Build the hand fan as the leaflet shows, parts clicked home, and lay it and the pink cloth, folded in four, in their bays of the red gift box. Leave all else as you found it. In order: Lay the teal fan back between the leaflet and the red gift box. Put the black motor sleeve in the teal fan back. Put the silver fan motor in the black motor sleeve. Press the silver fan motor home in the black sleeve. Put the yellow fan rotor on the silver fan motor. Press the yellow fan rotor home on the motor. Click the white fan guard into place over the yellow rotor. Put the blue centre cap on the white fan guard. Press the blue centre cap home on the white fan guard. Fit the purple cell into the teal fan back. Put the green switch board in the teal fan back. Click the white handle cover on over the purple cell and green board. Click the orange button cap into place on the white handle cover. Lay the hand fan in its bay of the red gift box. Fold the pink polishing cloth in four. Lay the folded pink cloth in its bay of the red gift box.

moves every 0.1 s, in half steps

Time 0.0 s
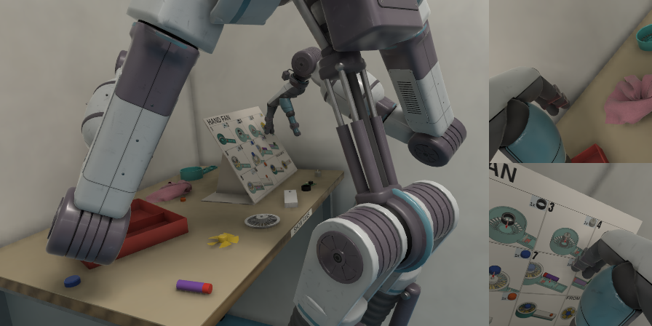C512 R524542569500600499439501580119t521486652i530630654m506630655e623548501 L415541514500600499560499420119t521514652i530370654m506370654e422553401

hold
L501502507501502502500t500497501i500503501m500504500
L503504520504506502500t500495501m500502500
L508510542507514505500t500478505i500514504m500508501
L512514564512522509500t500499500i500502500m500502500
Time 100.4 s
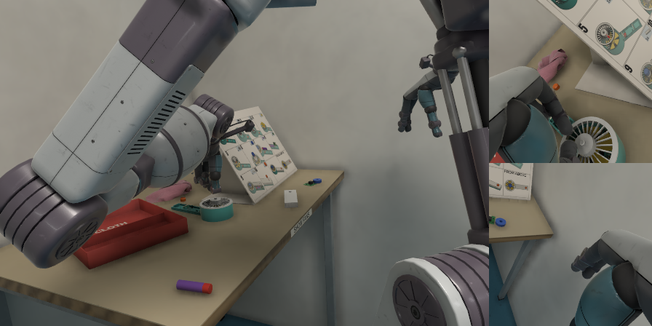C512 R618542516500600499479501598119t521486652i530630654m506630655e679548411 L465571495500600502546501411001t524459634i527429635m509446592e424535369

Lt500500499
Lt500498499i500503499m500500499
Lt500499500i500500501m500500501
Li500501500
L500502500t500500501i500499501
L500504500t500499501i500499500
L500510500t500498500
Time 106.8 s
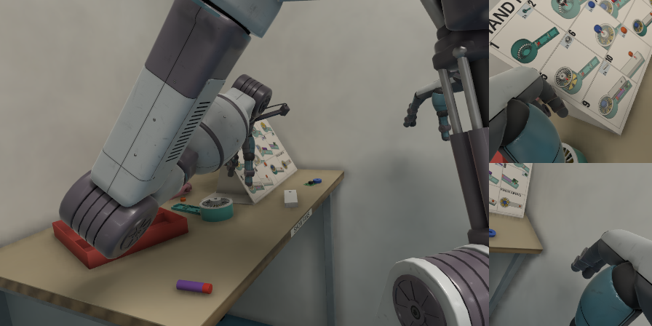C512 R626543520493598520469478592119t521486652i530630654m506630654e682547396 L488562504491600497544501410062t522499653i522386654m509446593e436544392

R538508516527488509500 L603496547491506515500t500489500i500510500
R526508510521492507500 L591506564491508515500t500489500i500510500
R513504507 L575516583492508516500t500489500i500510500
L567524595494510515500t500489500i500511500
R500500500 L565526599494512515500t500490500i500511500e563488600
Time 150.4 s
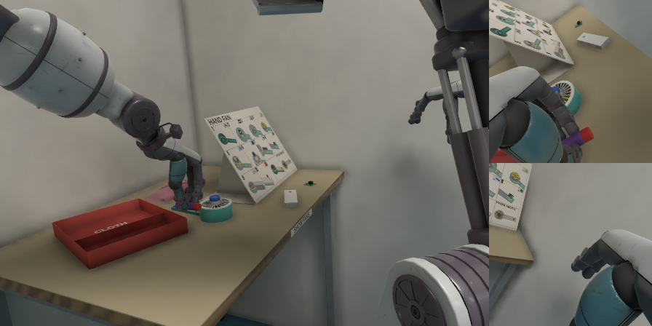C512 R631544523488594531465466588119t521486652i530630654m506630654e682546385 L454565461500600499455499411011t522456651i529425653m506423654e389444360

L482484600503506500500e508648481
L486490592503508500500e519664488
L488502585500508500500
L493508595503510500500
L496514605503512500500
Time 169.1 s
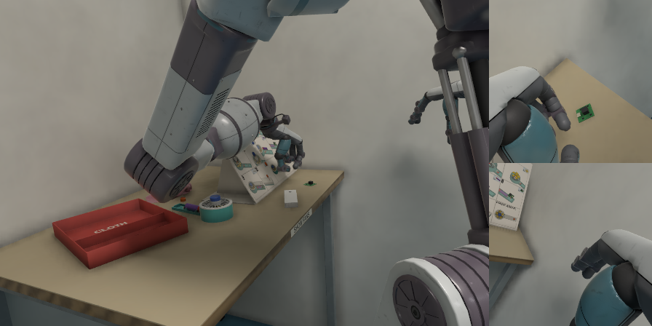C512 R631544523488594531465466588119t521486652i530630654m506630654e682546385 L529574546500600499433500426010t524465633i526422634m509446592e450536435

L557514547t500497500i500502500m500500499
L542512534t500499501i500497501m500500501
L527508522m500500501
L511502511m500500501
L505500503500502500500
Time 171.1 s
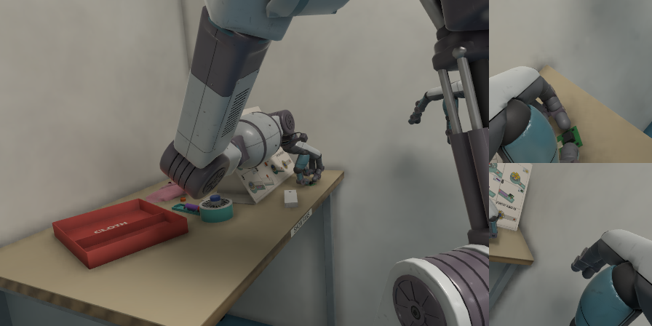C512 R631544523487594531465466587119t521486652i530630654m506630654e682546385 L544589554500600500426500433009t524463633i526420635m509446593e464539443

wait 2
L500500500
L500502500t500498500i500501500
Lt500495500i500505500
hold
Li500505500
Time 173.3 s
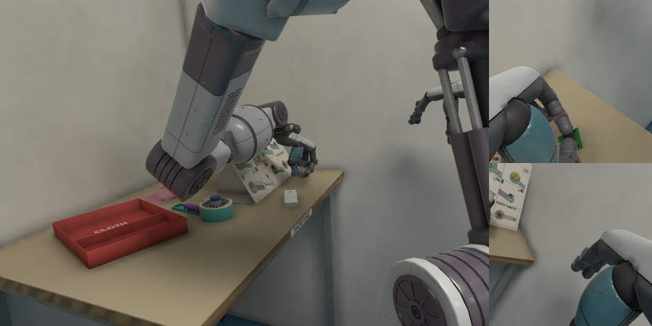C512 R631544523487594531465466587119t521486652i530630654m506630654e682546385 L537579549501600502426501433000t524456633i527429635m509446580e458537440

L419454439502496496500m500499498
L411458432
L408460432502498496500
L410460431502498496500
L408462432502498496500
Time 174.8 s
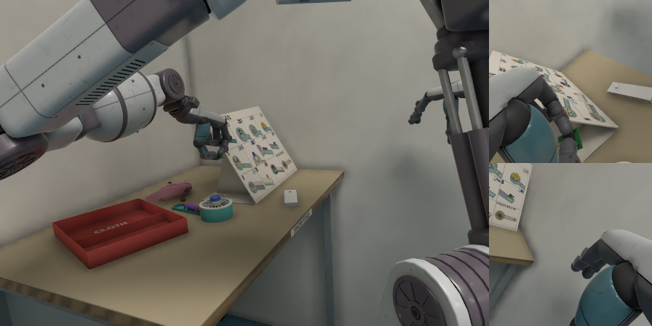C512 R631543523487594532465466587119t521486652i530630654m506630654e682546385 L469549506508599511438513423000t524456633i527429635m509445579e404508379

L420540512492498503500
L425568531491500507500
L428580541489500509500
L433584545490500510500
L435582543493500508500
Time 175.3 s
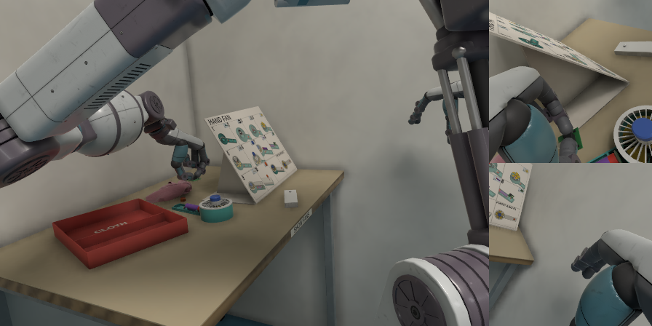C512 R631544523488594531465466588119t521486652i530630654m506630654e682546385 L450567514502600502438503422000t524456633i527429635m509445579e405510383

L443574537495500507500
L449562530
L464544523498500504500
L476528514500500503500
L491512507
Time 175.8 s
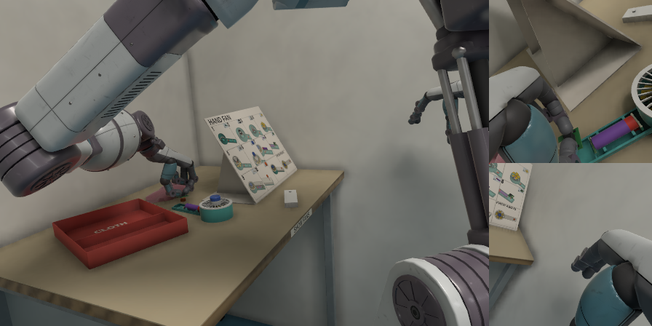C512 R631543523488594531465466588119t521486652i530630654m506630654e682546385 L440580519500600500437500422000t524456633i527429635m509445579e409516390

hold
hold
hold
L499506498500496500500
L496512495500492500500
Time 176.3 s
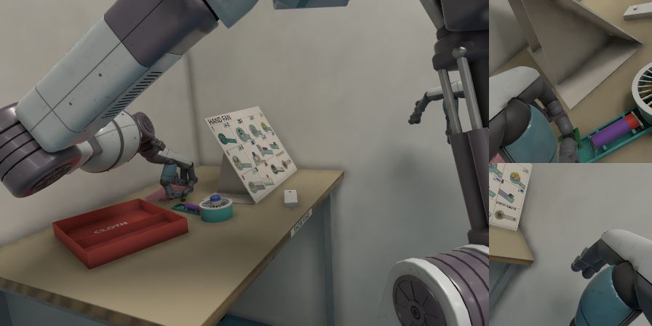C512 R631544523487594531465466588119t521486652i530630654m506630654e682546385 L440580519500600500439500421000t524456633i527429635m509445579e409516390

L495520494500490500500
L495522494500490500500
L498522497
L499518498500496500500
L500510500
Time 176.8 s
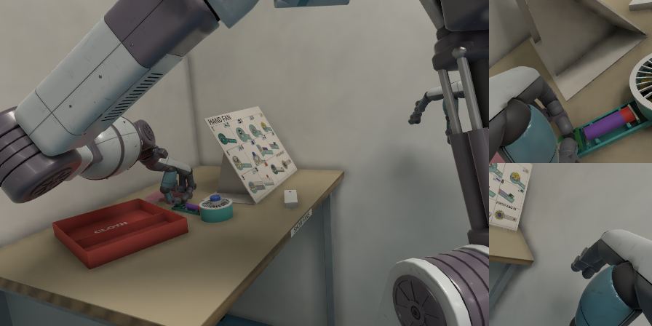C512 R631544523487594531465466588119t521486652i530630654m506630654e682546385 L439585518500600500443500418000t524456633i527429635m509445579e410517388

hold
hold
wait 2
L500502500
L500506500
L500508500
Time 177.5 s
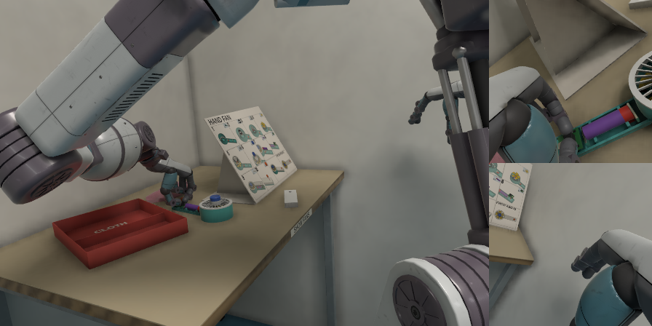C512 R631544523487594531465466588119t521486652i530630654m506630654e682546385 L439586518500600500444500417000t524456633i527429635m509445579e410518388

L500510500
L501510502
L501510502
L500508500
L500500500
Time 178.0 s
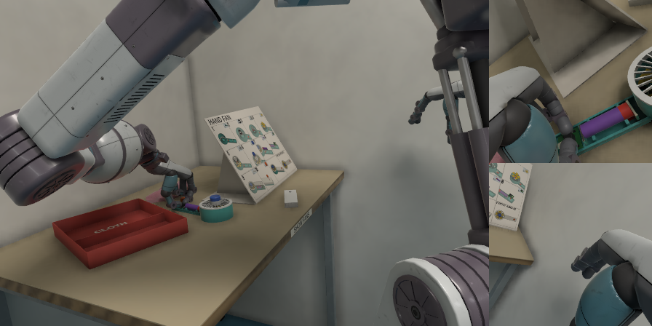C512 R631543523487594531465466587119t521486652i530630654m506630654e682546385 L439588518500600500443500417000t525457633i527429635m509445579e411519388

hold
L500500500
hold
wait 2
Lt501497499i501503499
Lt500499500i500501500
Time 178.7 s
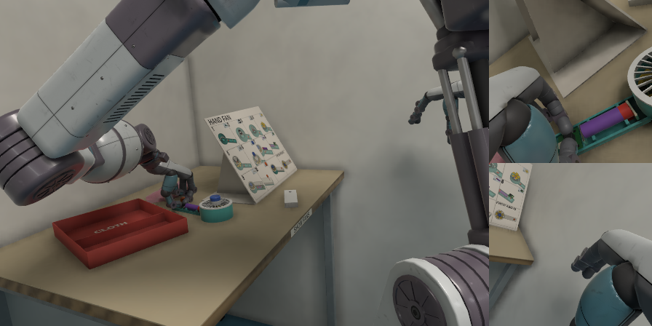C512 R631544523487594531465466587119t521486652i530630654m506630654e682546385 L439588518500600500444500417000t525457633i528429635m509445579e411519388

Lt500501500i500499500
hold
Lt500501500i500499500
Lt500501500i500498500
Lt500503500i499497500
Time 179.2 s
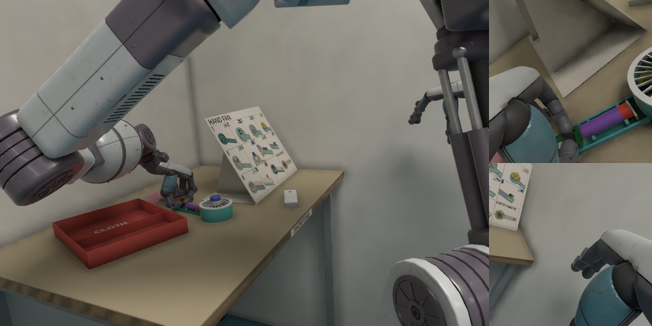C512 R631544523487594531465466587119t521486652i530630654m506630654e682546385 L439588518500600500443500417002t524458633i527428635m509445579e411519388

Li499497500
Lt500501500i499497500
hold
L500498500
L500488500
L502470499m500501502
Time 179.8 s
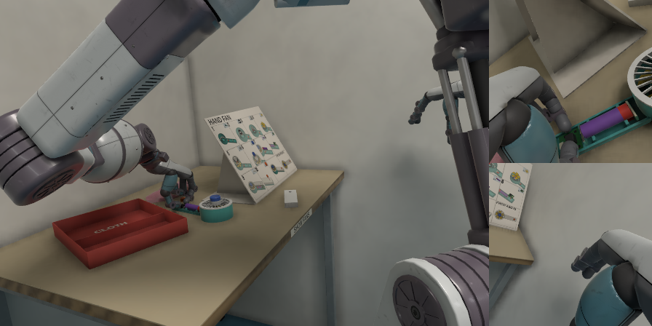C512 R631544523487594531465466588119t521486652i530630654m506630654e682546385 L439587518500600500443500418005t524460633i526424635m509445579e411518388

L503444498m500501507
L509424493m500502509
L520414487m500501509
L531422481m500500507
L532444482
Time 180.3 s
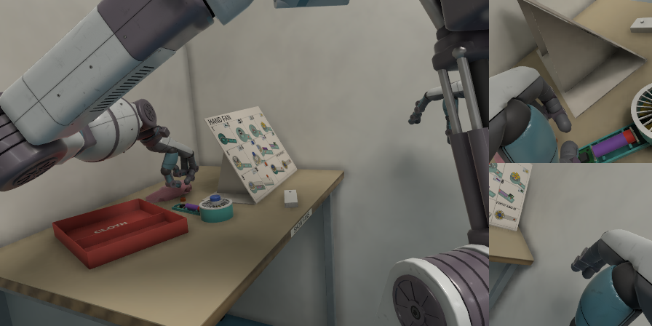C512 R631543523487594531465466587119t521486652i530630654m506630654e682546385 L443569516499600500444500417004t524460633i526424635m509447590e406511386

L526468485
L515488490m500499501
hold
hold
hold
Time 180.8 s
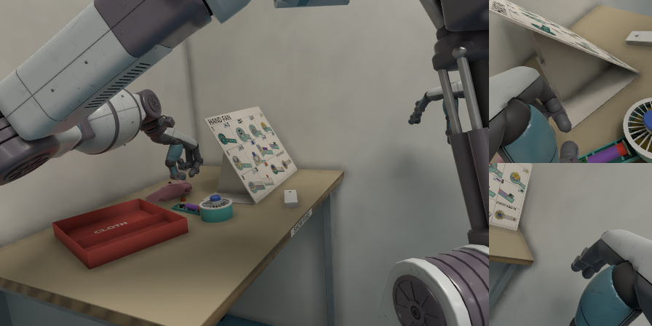C512 R631544523487594531465466588119t521486652i530630654m506630654e682546385 L446565514500600500444500417005t524460633i526424635m509446592e405510384

hold
Lt500502502i499497504m500500502
Lt500512512i498484515m499499517
Lt501532520i499466519m497478546
Lt501544516i503457512m497440556
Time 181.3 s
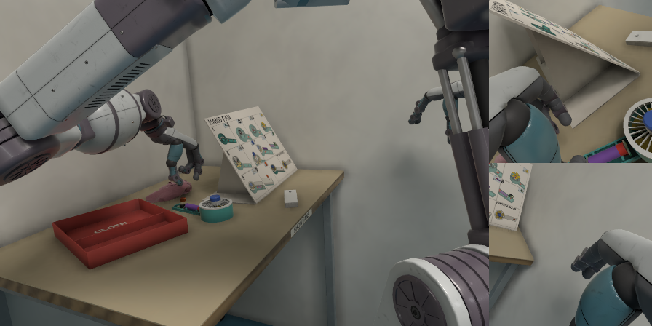C512 R631544523487594531465466587119t521486652i530630654m506630654e682546385 L446565514500600500444500417047t525483651i524396654m507435629e405510384

Lt500537506i506466503m498430539
Lt497521499m500455513
Lt496509498m501477501
hold
hold
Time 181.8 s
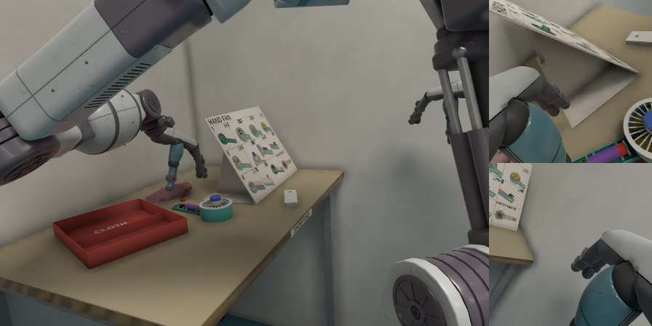C512 R631544523487594531465466587119t521486652i530630654m506630654e682546385 L446565514500600500444500417119t521513652i530371654m506370655e405510385

L509498493502504499500t500498500i500501500m500500499
L522498483502508499500t500495502i500504501m500504500
L542496467502514499500t500492501i500507500m500508500
L560494453502518499500t500490501i500506499m500510500
L577492442503522498500t500489500i500506499m500510500
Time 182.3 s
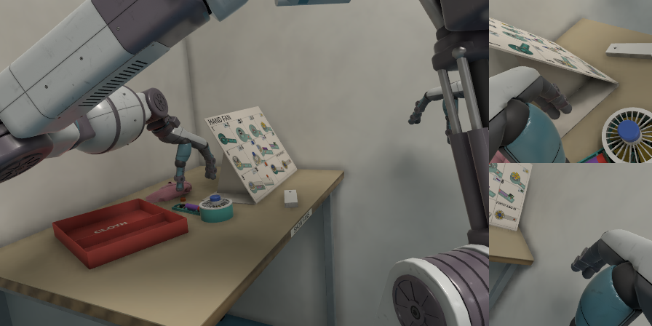C512 R631544523487594531465466587119t521486652i530630654m506630654e682546385 L454564508501600501437501423104t521504653i530381655m506378655e404509381

L586494438503526498500t500490500i500507500m500510500
L592496443502530496500t500490500i500509500m500510500
L594500454500532497500t500490500i500510500m500511500
L594504477499534498500t500489500i500510500m500511500
L594508503498538501500t500490500i500510500m500511500
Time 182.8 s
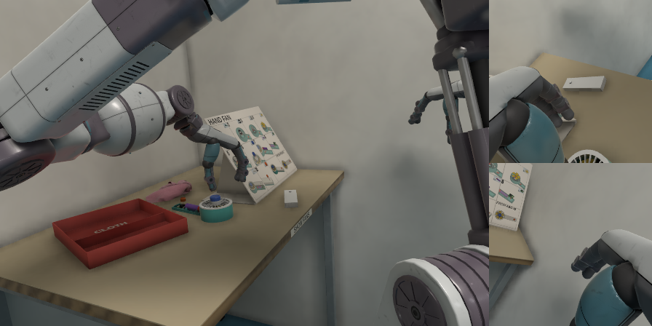C512 R631543523487594531465466587119t521486652i530630654m506630654e682546385 L477563496503600503419504441073t521488653i530395655m506395655e405511380

L594510533498542501500t500491500i500510500m499505500
L596514552497546502500t500498500i500504500m499505500
L594516561497546502500t500498500i500504500m500504500
L591516561498546504500t500501500m500501500
L588518558500544503500t500494499i500506499m500502499
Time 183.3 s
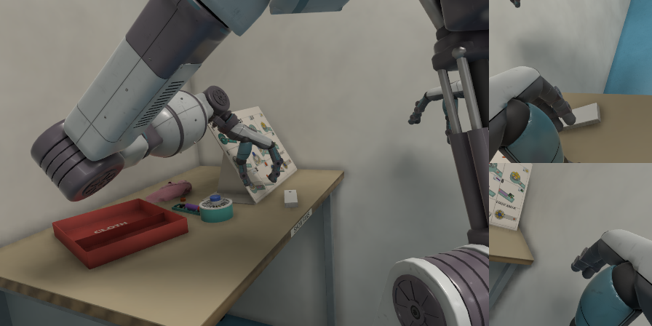C512 R631544523488594531465466588119t521486652i530630654m506630654e682546385 L500567507501600501403501477057t521481654i530404655m506404655e420524408

L583520554500542503500t500498500i500501500m500501500
L571520548500536503500t500496500i500502500m500503500
L559518540500530500500t500501500i500498500m500501500
L542514528500522500500
L528510516500514500500m500499500
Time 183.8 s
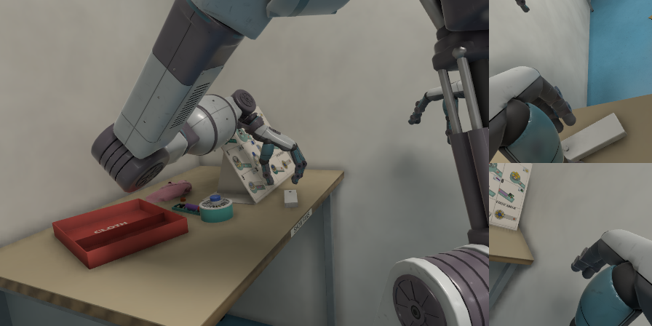C512 R631544523488594531465466588119t521486652i530630654m506630654e682546385 L518572518500600500400500507052t521478653i530406655m506405654e435528430

L512502509
L504502502
hold
hold
hold
L503506498
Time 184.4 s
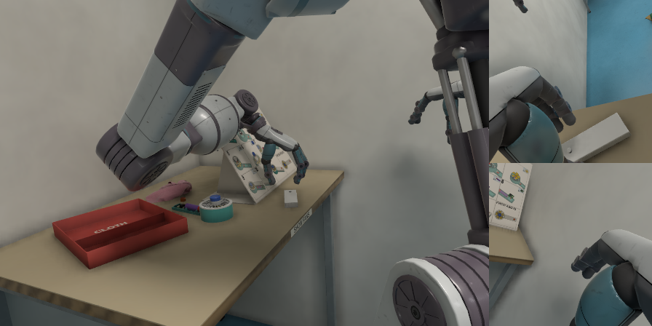C512 R631544523487594531465466588119t521486652i530630654m506630654e682546385 L519572519500600500400500509053t521479653i530405654m506405654e437528432

L507512492
L510524484500502500500
L514532482
L512538483
L509536488
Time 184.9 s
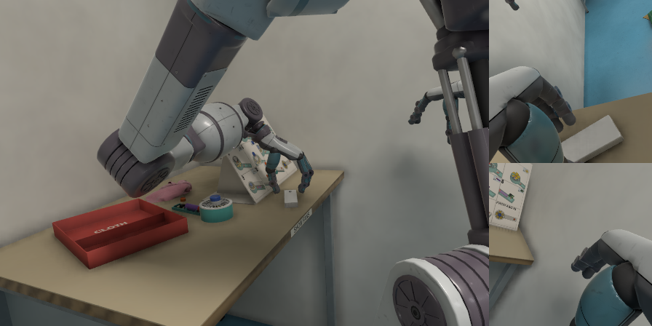C512 R631544523487594531465466588119t521486652i530630654m506630654e682546385 L522579516500600500401500510053t521479653i530405654m506405654e438531429

L505532493
L502528499
L500518500
L500510500
L500504500
hold
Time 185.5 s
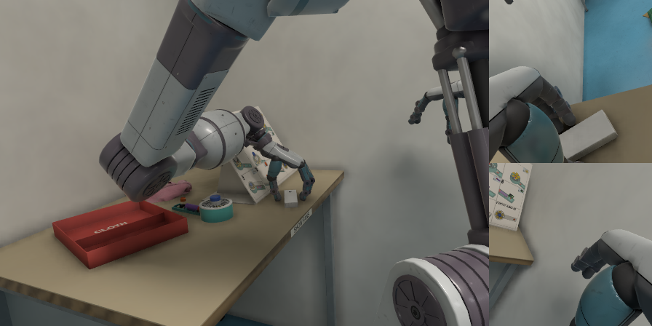C512 R631543523487594531465466587119t521486652i530630654m506630654e682546385 L522584515500600500401500510053t522479653i530405654m506405654e439533428

hold
L500500500
Lt500498500i500501500m500502500
L500498500t500495500i500505500m500505500
Lt500491500i500508500m500508500
Lt500489500i500510500m500510500
Lt500498500i500502500m500501500
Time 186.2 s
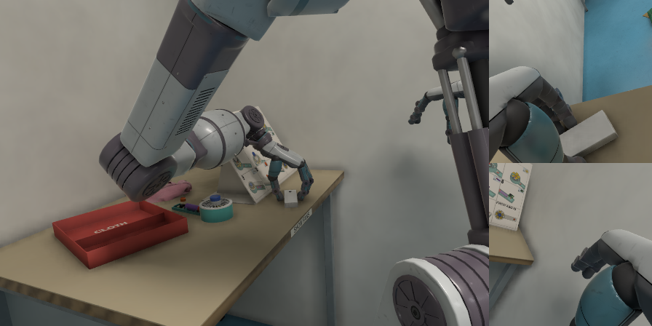C512 R631544523487594531465466588119t521486652i530630654m506630654e682546385 L522584515500600500401500510037t522471653i530413655m506413654e439533428

Lt500492498i500505499m500502499
Lt501486497i500508498m500504499
Lt501486497i500509498m500505499
Lt501486497i500510498m500506499
Li500511498
hold
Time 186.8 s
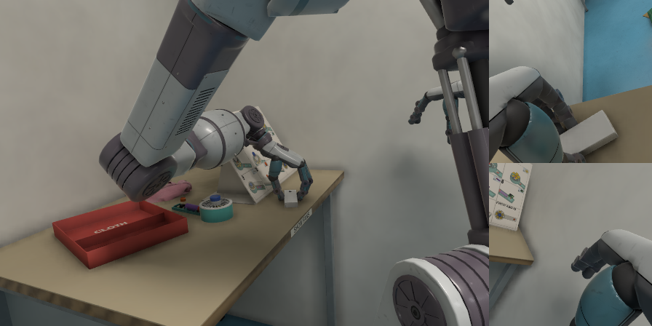C512 R631544523487594531465466587119t521486652i530630654m506630654e682546385 L522584515500600500401500510033t522468653i530415654m506414654e439533428

L499492498
L498480497500498500500
L489460496502492499500
L477444490500482497500
L460430481499466493500
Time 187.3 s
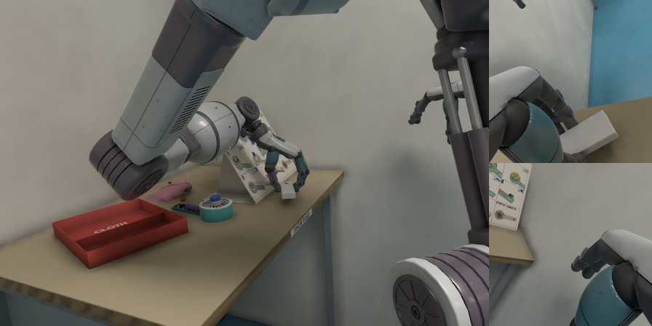C512 R631544523487594531465466587119t521486652i530630654m506630654e682546385 L519575514501600501400501501033t522468653i530415655m506415654e436531425

L445422472498452491500
L433416466503440490500
L426416464503436490500
L420426463504438489500
L416436467504444489500
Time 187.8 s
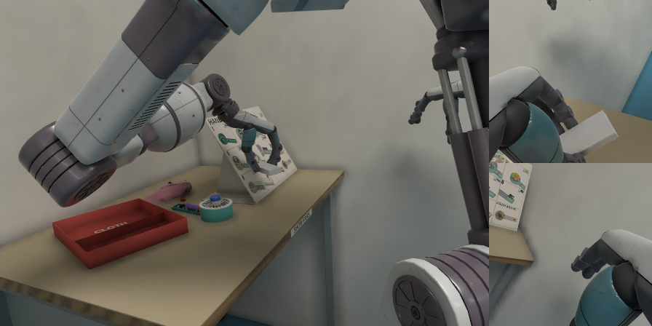C512 R631543523487594532465466587119t521486652i530630654m506630654e682546385 L502555506508600505413510452033t522468653i530415655m506415654e418524402

L405456470505452491500
L396474475505458491500
L387492476507466492500
L384500479507472492500
L386508485505474496500
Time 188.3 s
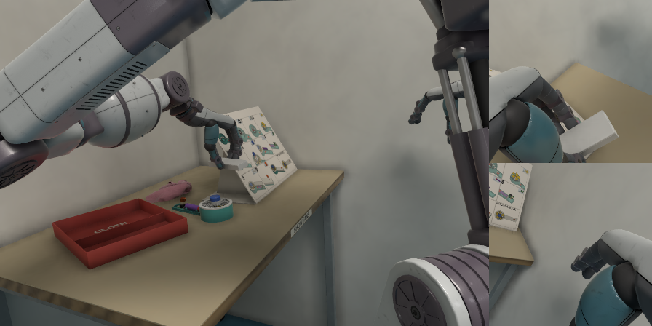C512 R631543523487594532465466587119t521486652i530630654m506630654e682546385 L475550500513598513433518428033t522468653i530415655m506415654e405511375

L394516492502478499500
L411532509495484504500
L423550528489490509500
L440568547483498514500
L453576557482502516500
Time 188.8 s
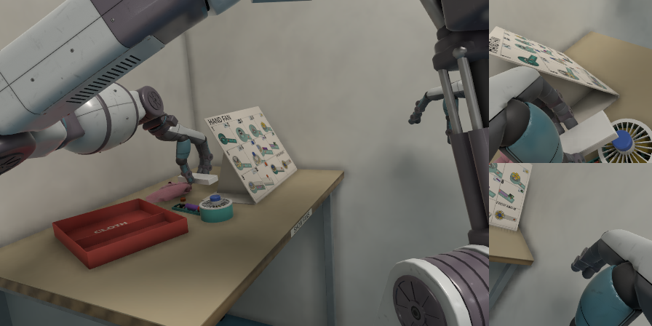C512 R631543523488594531465466588119t521486652i530630654m506630654e682546385 L455562505506600507440509421033t522468653i530415655m506415654e403507372

L466574557485504514500
L471562548490504510500
L479544534
L486528521
L495514509
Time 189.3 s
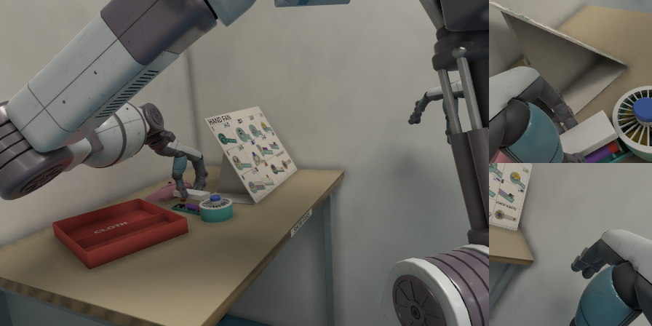C512 R631543523488594531465466588119t521486652i530630654m506630654e682546385 L448574514501600500438501422033t522468653i530415655m506415654e408515386

hold
L500500500
hold
hold
L498502497
L493506495
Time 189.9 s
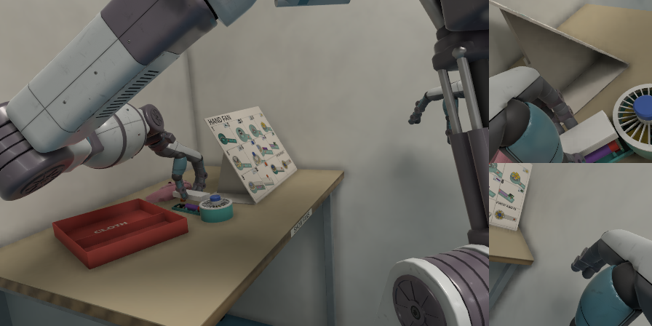C512 R631544523487594531465466588119t521486652i530630654m506630654e682546385 L448575514500600501438501422033t522468653i530415655m506415654e409516386

L491512492500502500500
L490518490
L493522491m501506498
L495522494
L498520497
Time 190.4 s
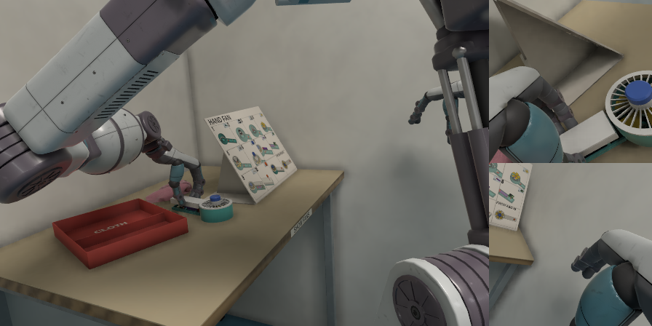C512 R631544523487594531465466588119t521486652i530630654m506630654e682546385 L446580512500600501437501422033t522469653i530416655m506415654e409516384

L500516500
L500510500
L500506500
hold
hold
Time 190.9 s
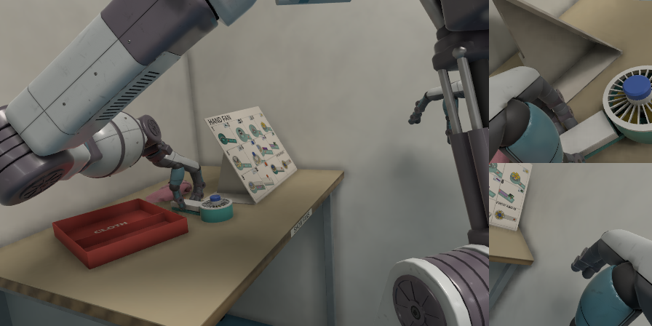C512 R631543523487594531465466587119t521486652i530630654m506630654e682546385 L446581512500600501437501422033t522469653i530416655m506415654e409517384

hold
Lt503475493i499517495m500509497
Lt505462486i499525491m500514495
L500502500t505461486i499526491
L500504500t505461486i500526491m500514495
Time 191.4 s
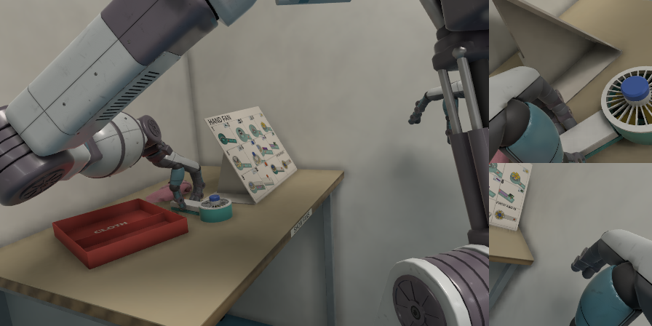C512 R631544523487594531465466587119t521486652i530630654m506630654e682546385 L446582512500600501437501422031t522468653i529416654m506416654e409517383

L500508500
L500514500t504461485
L500518500
L500522500
hold
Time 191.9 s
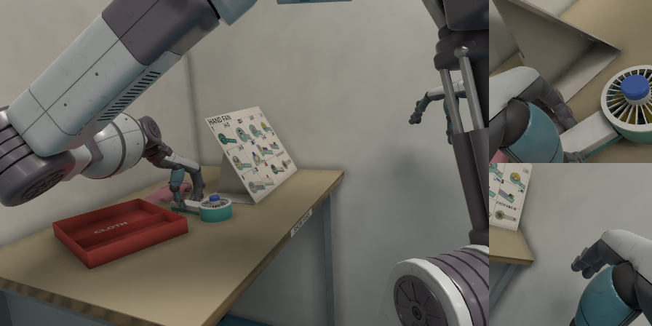C512 R631544522487594532465466587119t521486652i530630654m506630654e682546385 L446582512500600501437501422031t522468653i530416654m505416654e410517384

hold
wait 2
L500512500t503466488i500522493m501511496
L500506500t502476494i500515496m501508498
L500504500t500492498i500505499m500503499
Lt500500499i499500500m499500500
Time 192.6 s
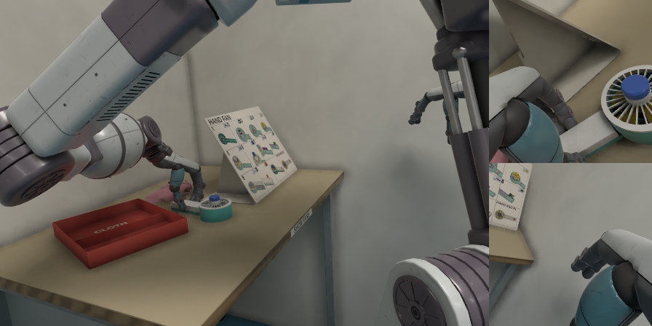C512 R631544523487594531465466588119t521486652i530630654m506630654e682546385 L446582512500600501437501422033t522469653i530415654m506415654e409517384

Lt500500499m499499500
Lt500499500i500499500m500499500
L500504500t500500501
Lt500502500i501497500m500497500
Lt500507500i500493500m500493500
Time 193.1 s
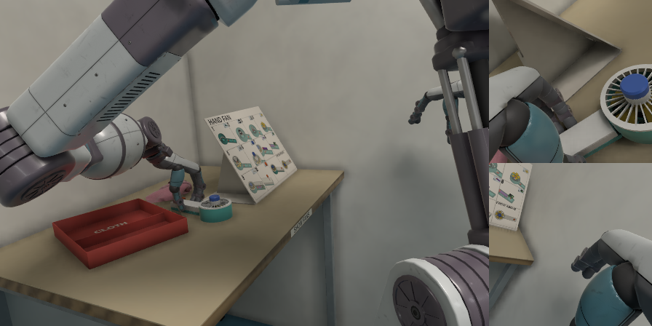C512 R631543523487594531465466587119t521486652i530630654m506630654e682546385 L446583512500600501437501422039t522472653i530412654m505412654e410517384

Lt500507500i500493500
Lt499504500i500497500m500497500
L500498500
L500488500
L500474500t500499500
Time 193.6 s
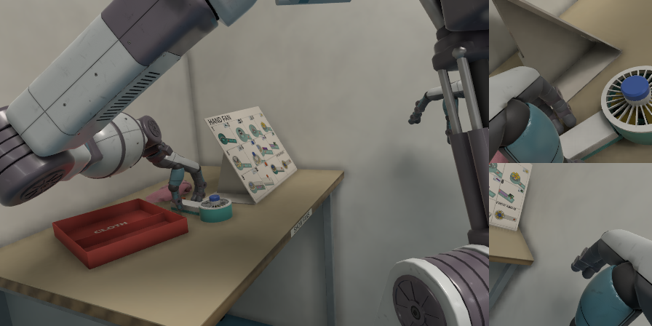C512 R631543523487594531465466587119t521486652i530630654m506630654e682546385 L446582512500600501437501422049t521477653i530408654m505408654e409517384

L499452506
L495436514
L487432538
L479442557
L479464560
